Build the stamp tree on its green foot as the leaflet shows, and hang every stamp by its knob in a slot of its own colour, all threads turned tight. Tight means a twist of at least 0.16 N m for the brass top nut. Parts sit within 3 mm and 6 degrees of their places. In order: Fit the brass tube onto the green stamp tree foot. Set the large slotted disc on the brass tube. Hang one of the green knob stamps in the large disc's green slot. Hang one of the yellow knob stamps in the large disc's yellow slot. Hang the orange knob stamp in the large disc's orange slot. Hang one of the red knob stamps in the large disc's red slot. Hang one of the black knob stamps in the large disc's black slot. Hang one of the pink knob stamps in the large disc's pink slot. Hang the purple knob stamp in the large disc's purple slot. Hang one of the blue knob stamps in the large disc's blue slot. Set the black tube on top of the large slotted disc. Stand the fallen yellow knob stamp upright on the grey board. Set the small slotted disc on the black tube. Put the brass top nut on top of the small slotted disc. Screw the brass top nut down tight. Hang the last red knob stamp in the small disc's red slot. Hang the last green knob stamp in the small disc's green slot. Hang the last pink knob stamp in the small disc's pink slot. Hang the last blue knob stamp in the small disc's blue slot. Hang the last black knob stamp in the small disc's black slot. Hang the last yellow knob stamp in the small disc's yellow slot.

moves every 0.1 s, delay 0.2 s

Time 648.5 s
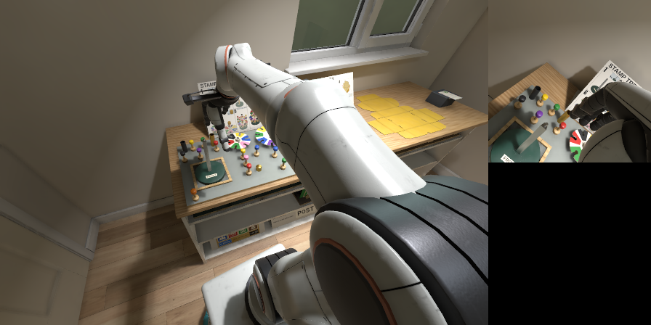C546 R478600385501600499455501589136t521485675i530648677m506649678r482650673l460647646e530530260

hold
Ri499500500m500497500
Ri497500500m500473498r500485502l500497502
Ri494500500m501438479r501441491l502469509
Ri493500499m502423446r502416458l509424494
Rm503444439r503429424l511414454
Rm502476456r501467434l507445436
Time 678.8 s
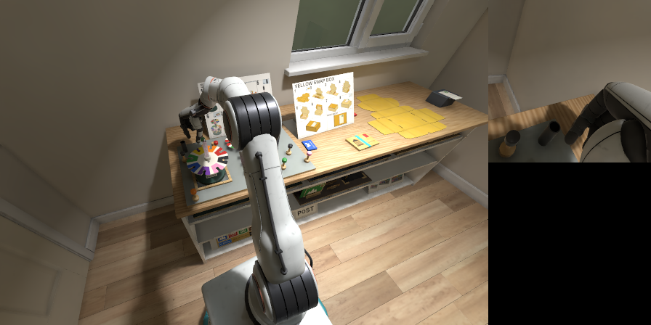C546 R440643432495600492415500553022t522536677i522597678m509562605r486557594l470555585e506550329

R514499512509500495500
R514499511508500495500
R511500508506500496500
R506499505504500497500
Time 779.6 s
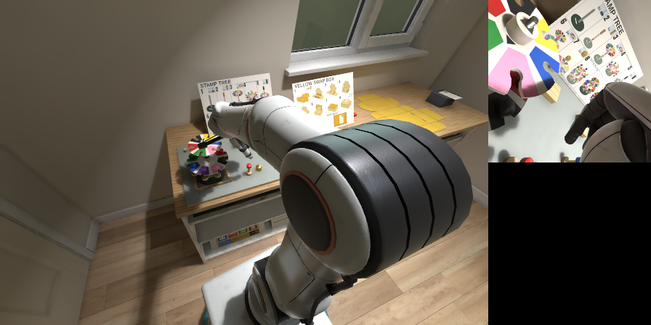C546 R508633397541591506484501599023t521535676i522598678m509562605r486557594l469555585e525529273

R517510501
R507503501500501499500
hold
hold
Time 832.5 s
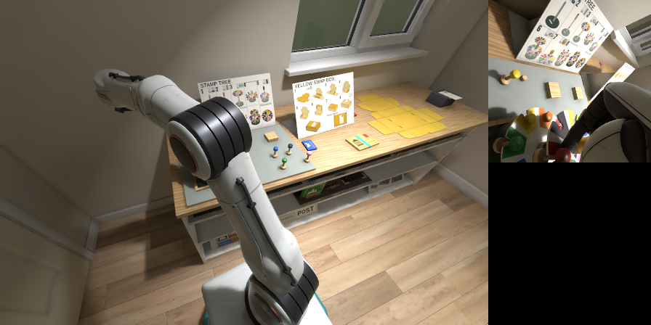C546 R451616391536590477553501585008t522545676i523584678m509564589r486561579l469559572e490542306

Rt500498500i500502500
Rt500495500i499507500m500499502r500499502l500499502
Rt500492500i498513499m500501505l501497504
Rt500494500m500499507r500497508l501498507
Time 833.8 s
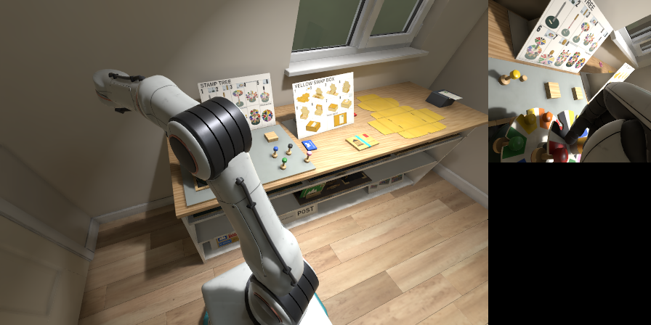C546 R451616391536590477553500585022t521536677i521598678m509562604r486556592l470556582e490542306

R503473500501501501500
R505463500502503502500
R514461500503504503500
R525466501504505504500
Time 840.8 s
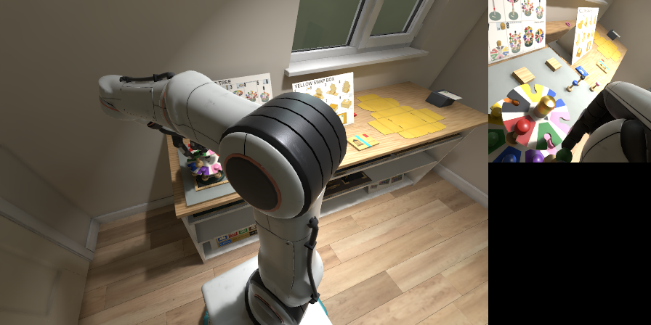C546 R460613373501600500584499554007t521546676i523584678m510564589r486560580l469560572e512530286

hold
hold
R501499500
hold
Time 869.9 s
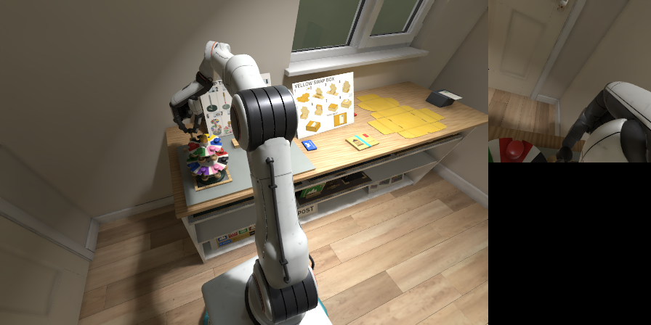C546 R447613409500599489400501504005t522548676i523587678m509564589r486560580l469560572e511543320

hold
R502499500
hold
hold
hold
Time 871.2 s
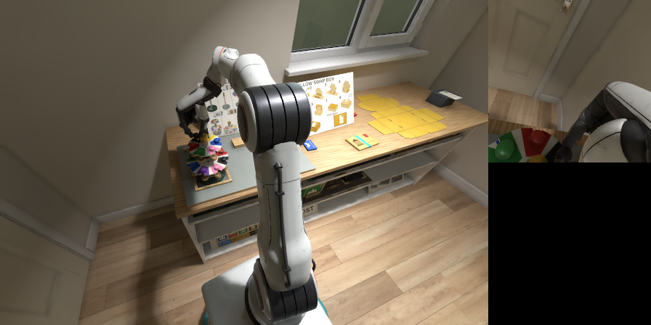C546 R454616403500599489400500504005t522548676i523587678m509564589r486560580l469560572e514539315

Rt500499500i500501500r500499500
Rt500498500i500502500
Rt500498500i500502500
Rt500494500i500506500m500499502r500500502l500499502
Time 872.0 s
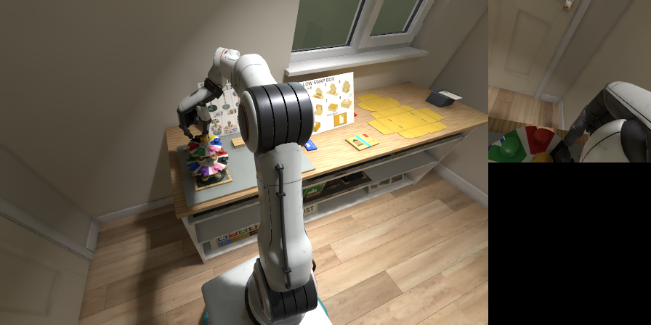C546 R454616402500599489400500504019t522539676i522595678m509563592r486559583l468559574e514539314

R500493499m500500507r500499506l501499506
R500488501m500500507r500500503l501499506
R499486508r500500503l501500503
R498490518
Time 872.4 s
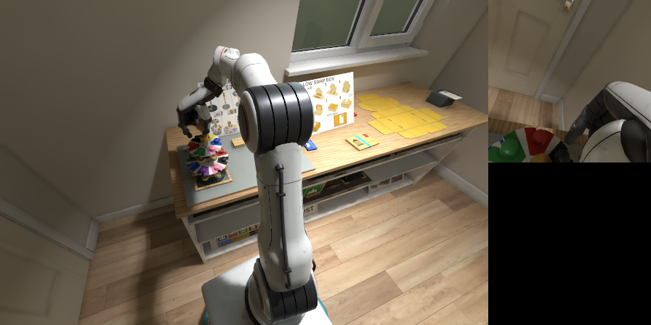C546 R454614402500599489400500504021t521537676i522597678m509561603r486557591l470556582e514539314

R496499531
R494509540
R493521543
R494531539
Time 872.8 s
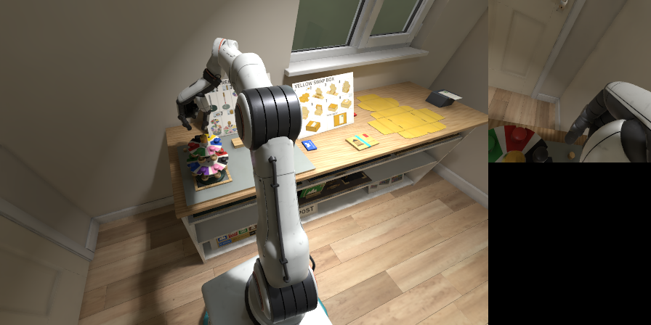C546 R452612413500599489400501504021t521536676i522597678m509561605r486557594l470556584e513543321

R495539532
R496544527
R497543522
R497539519
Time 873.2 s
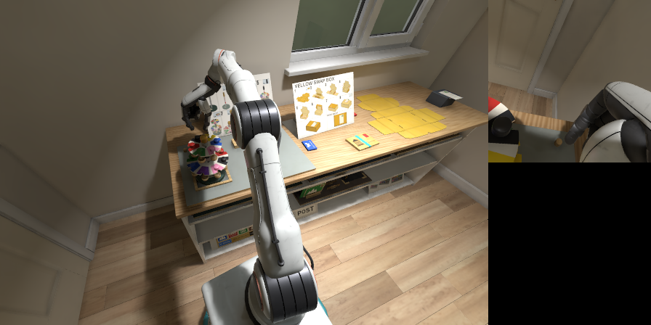C546 R450624427500599488400501504021t521536676i522597678m509561605r486557594l470556584e509558338

R497527513
R499517508
R500507503
hold
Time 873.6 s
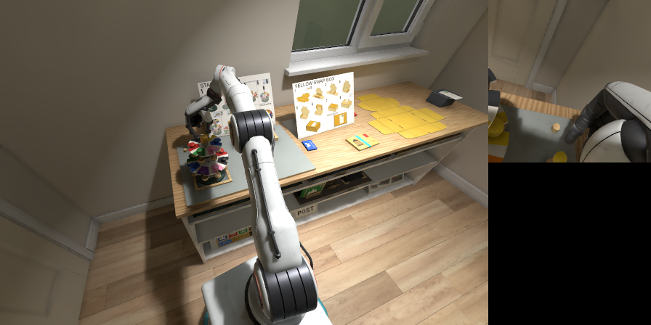C546 R448641436500599488400501504021t521536676i522597678m509561605r486557594l470556584e507569347

R500499500
hold
hold
R498502499
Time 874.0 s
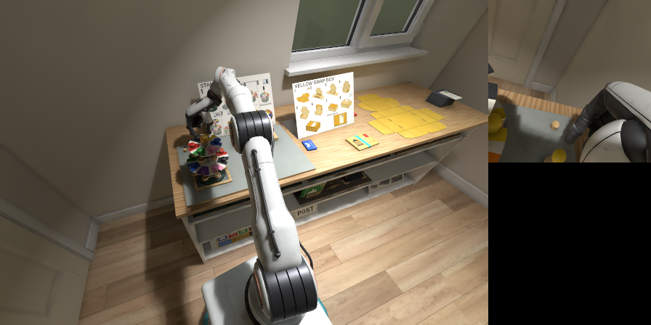C546 R448643437500599489400500504021t521536676i522597678m509561605r486557594l470556584e507570347

R496506499t500502500i500497500
R494513499t500504500i500494500
R494516499t500504500
R496514500t500504500i500494500
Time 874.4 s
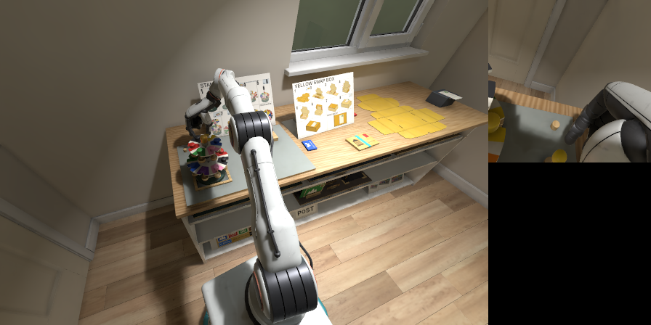C546 R447645437500599489400501504020t522537676i522596678m509561605r486557594l470556584e506571348

R498509500t500504500i500494500
R500504499i500494500
Rt500503500i501494500
Rt500504500i501494500
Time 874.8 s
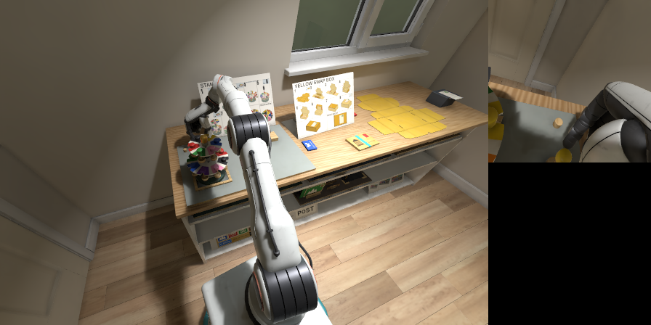C546 R445650437500599489400501504011t522543676i522588678m509561605r486557594l470556584e505573349

Rt499499500i500498499
R500498499t500506498i501493497m500500499r500500499l500500499
R501493498t501513496i502487495m500500496r500500496l500500496
R503486496t502519495i503484495l501500496
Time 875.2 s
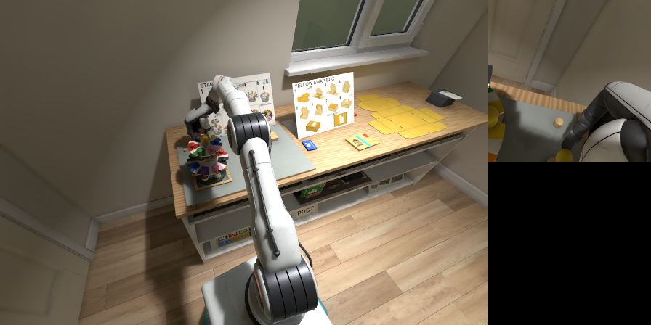C546 R445651437500599489400500504009t521543677i522584678m509562605r486557594l470556584e505573348

R510475490500502500500m500500495r500500496l501501496
R517467483500504500500t502517495m500500495r500500496l501501496
R523462477500505500500r500500496
R525460474500505500500m500500496r500501496l500501497
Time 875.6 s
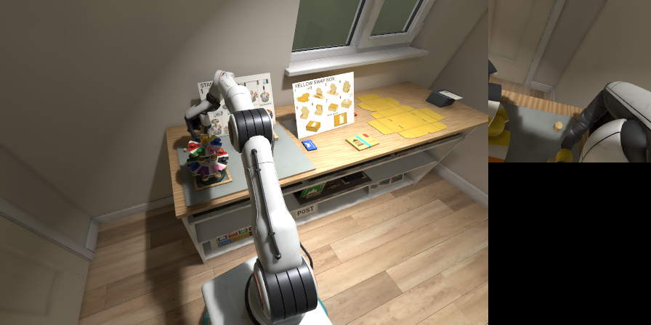C546 R448643434500599489400500506006t522545676i523584678m509562600r486557589l470556580e507568346

R526460473500505500500t502515496i502483494m500500496r500501496l500501497
R526461473499505500500
R524463475499505499500m500500496r499501496l500501497
R522467477499505499500m500500496
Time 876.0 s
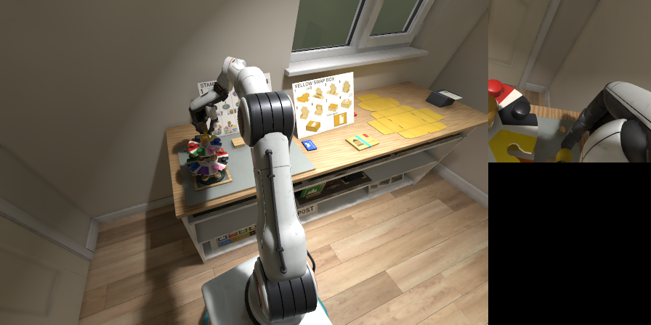C546 R457628425498600490401499513006t522546676i523584678m509562595r486558584l470558576e513550331

R515476483498503499500
R510485490498502499500m500501497r500502498l500501499
R505494496
hold
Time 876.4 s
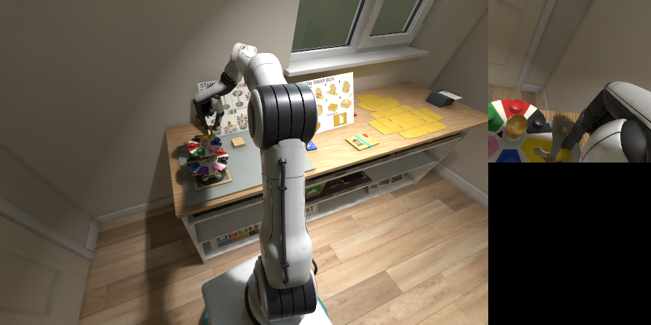C546 R466615416497600490402500520006t522545676i523583678m509562591r486558581l469559573e518541319

hold
R500499499
R500499498
R498500493
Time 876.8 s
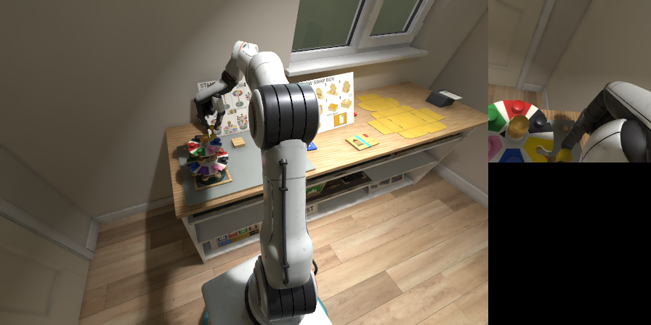C546 R467613415498599489402501521007t522545676i523583678m509563589r486560580l469560573e518540318

R495502488
R494503484
R495503483
R497503485
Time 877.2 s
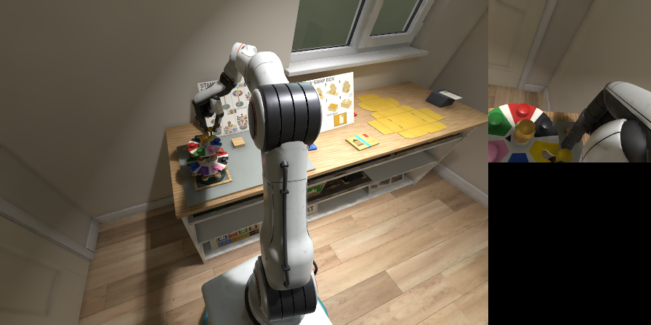C546 R466614411498599489402501521007t522545676i523583678m509563589r486560580l469560573e518539316

R498503488t502512497i501488496m500501500r500501500
R499502494t501504499i501496499m500501500
R500501498t500499500i500501500m500499500r500499500
R501500499t500499500i500501500m500499500r500499500
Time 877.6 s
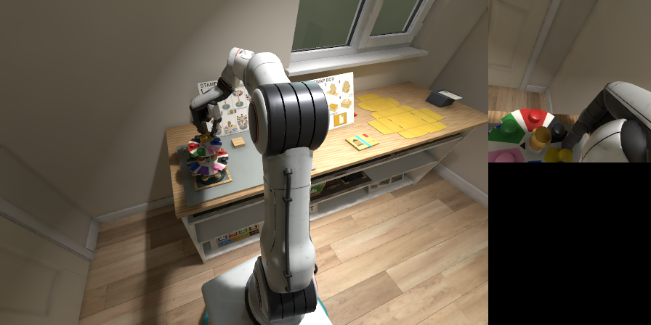C546 R464616406498599489402501521007t522545676i523584678m509564589r486560580l469560573e518537310

Rt500498500i500502500
Rt500498500i500502500
Rt500494500i499507500m500500503r500500502l500499502
Rt500492500i499510500m500496505r500497504l500500504
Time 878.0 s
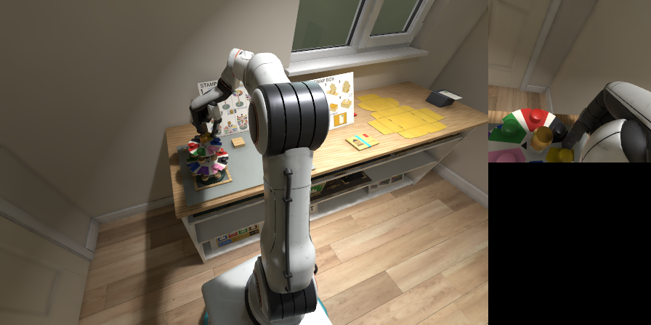C546 R464616406498599489402501521010t522543676i523586678m509563589r486559580l469560573e518537310

Rt500495500i499508500m500499509r500498508l501497507
Rm500500506l501499504
R501497499m500500505r500500504l501497505
R501493499m499502506r500500503l501498504
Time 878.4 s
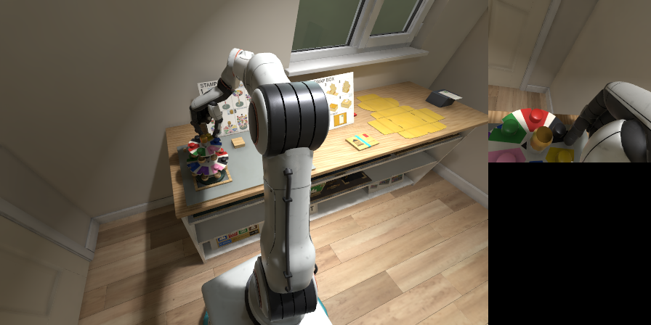C546 R464616406498599489402501521021t522536676i522596678m509561596r486557586l469557578e518537310

R501488500r500500503l501498504
R501486503499499501500m499502505r500500503
R501490508497499501500m500500503r500500503l500500502
R502500517494499501500r499500503
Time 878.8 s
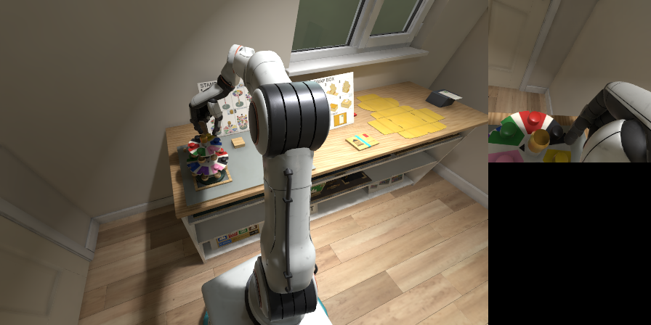C546 R464613406498599489402500521022t522536676i522597678m509563602r486557591l470555583e518536310

R503512523491498501500m500499502
R504526526489497502500
R503535525488496503500m500500501
R502538519488496502500
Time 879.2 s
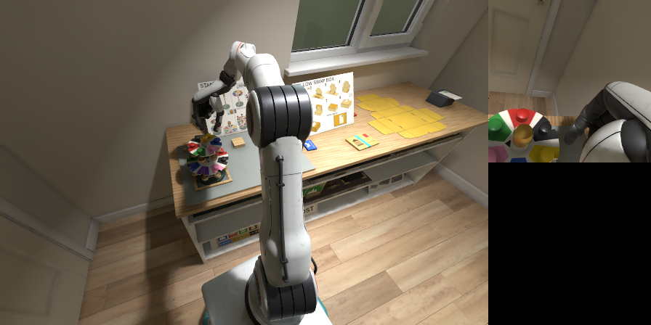C546 R465613412497598481402501519022t522536676i522597678m509562605r486557593l469555584e517543322

R500535511489497502500
R499526504492498502500
R499516499495499501500
R500506498
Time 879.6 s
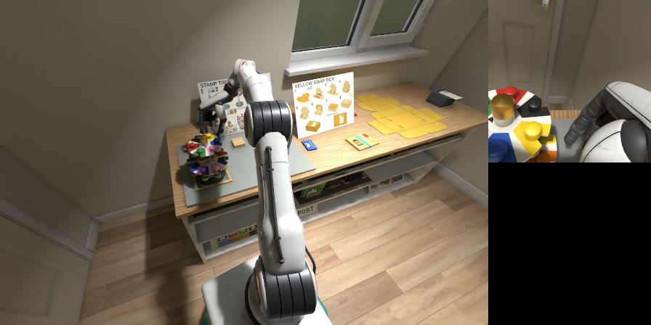C546 R465630420496592462401500513022t522536676i522597678m509562606r486557594l469555584e516560341

hold
R500499499
hold
R500499498
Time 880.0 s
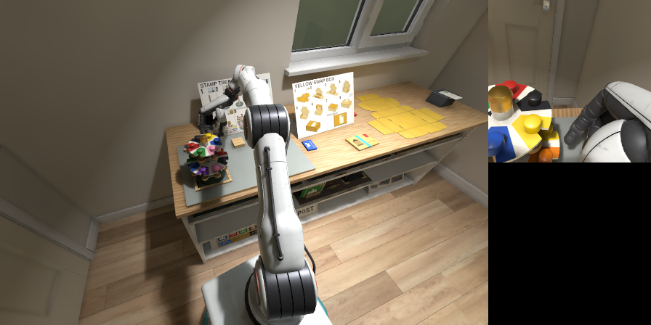C546 R465633420495591459401500512022t522536676i522597678m509562606r486557594l469555584e516564345

R500500494
R499502489
R499505485
R499507484t500502500i499496499
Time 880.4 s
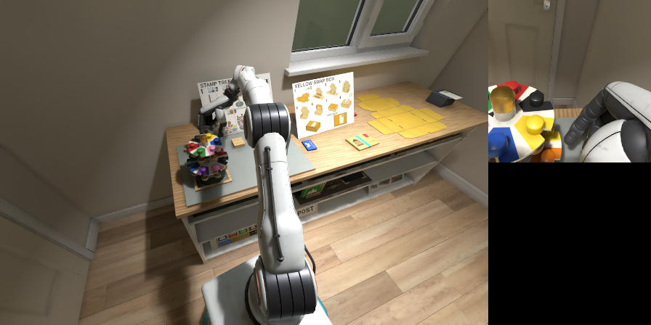C546 R465633418495591459401500512022t522536676i522597678m509562606r486557594l469555584e516563344

R499508488t500504500i500494499
R499507492t500504500i500495500
R500504496t500504500i500496500
Rt500503500i500496500
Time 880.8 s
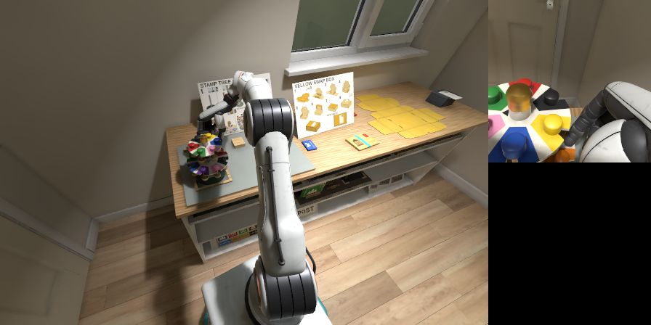C546 R464636413495591459401500512018t522538676i522594678m509562606r486557594l469555584e516558339

Rt500503500i500495500
Rt499504500i500496500
Ri500496500
Rt499504500i500495500
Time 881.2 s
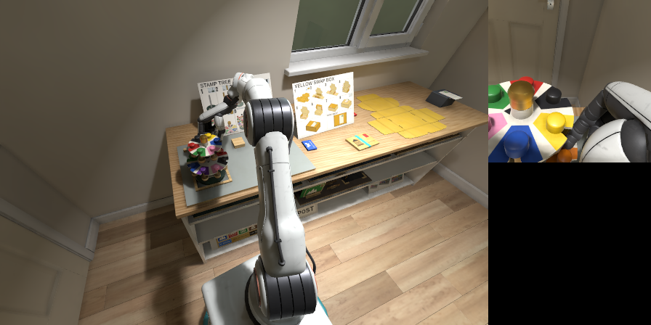C546 R464637412495591459401500512011t522542676i522588678m509562606r486557594l469555584e516557339

Rt500501500i499500500
R500499499t501505498i501495498m500500499r500500499l501500499
R499499499t501511497i502490496m500499495r500500496l501501497
R498498498t501515496i502485495l501501496
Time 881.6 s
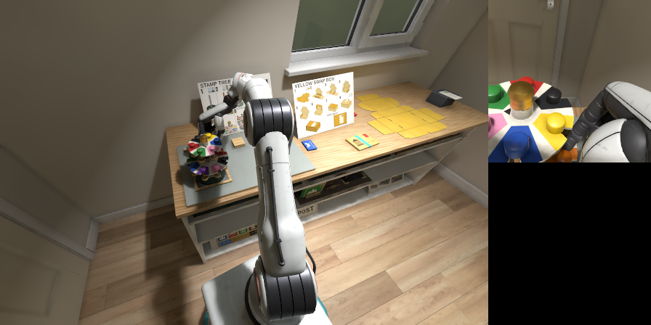C546 R464637412495591459401500512008t521544677i522586679m509562606r486557594l469555584e516557339

R498497498t501515496m500500495r500500496l501501496
R498498499m500500495r500500496l501501496
R498499500t501515496i502486496r500501496
Rm500500496r500501496l500501497
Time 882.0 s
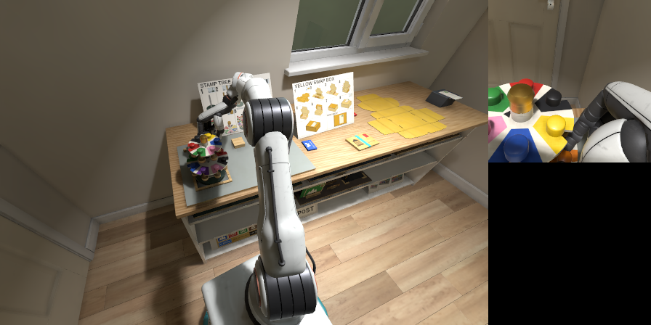C546 R464637412495591459401500512006t521545676i522584677m509562600r486557589l470556580e515557339

R499499499t501516495m500500496r500501496l500501497
R499499499
Rt502517495i503485495m500500496r500501496l500501497
Rm500500496l500501497
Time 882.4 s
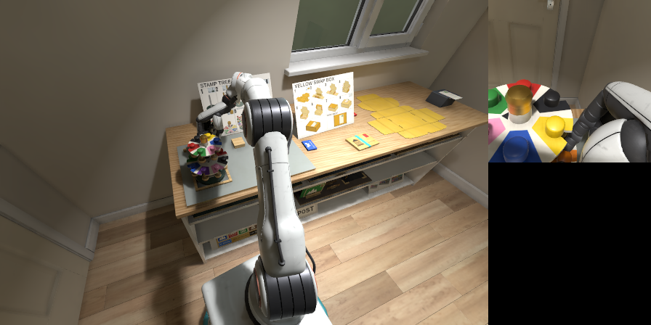C546 R463637412495591459401500512006t521546676i522584678m509562595r486558584l469558576e515557339

hold
Rm500501497r500502498
hold
R501499499
R502500499m500501499r499502499
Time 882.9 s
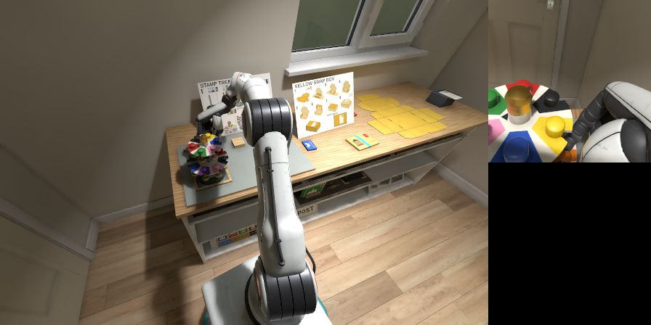C546 R463637412495591459401500512006t521546676i523584678m509562590r486559580l469559573e515557339

R502499499
Rt502512497i501489496r500501500
Rt500504499i500496499r500499500
R500500499t500499500i500501500m500499501
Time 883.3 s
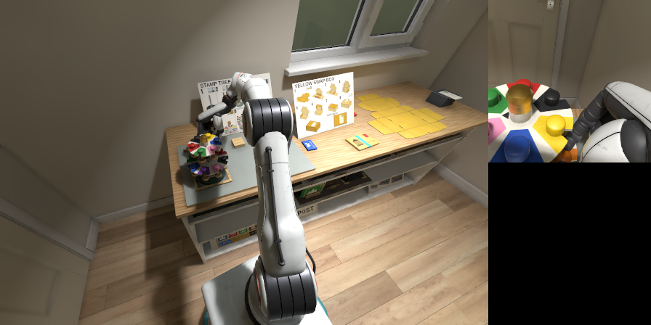C546 R463637412495591459401500512007t521546676i523584678m509564589r486561579l469559572e515557339

Rt500499500i500501500r500499500
Rt500498500i500502500
Rt500498500i500502500
Rt500494500i499507500m500500502r500499502l500499502
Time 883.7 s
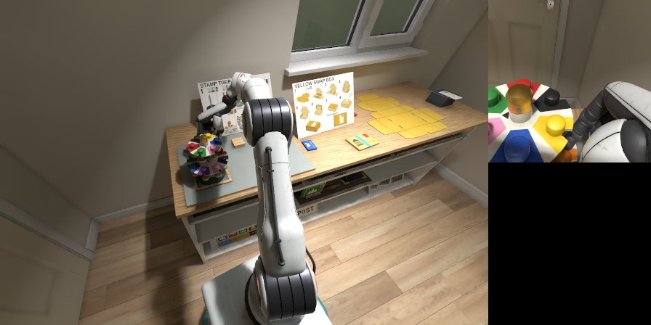C546 R463637412495591459401500512009t521544676i523586678m509563590r486560580l469559573e515557339

Rt500493500i499510500m500499507l501497504
Rt500495500i499508500m500499506r500498508l501498508
Rm499499510l501499505
Rl501500503
